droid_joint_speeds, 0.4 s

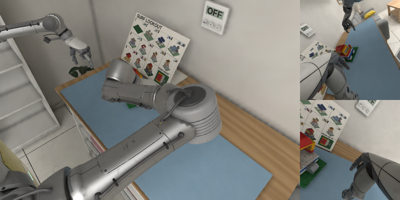R joints 98 42 -96 119 61 -87 126, 621 -45 946, 0 0 -100, 91 -40 0, 42, tips 12 11 134, 16 91 136, 7 47 80, -11 43 71. L joints 46 82 -39 107 111 -64 -35, 593 376 945, 0 0 -100, -41 91 0, 52, tips 11 -4 134, 16 -97 135, 7 -47 80, -11 -43 71. Torso joints 655. Base. Camera 182 -453 1585, 51 46 -73, 66 -75 0

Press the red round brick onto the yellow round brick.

done
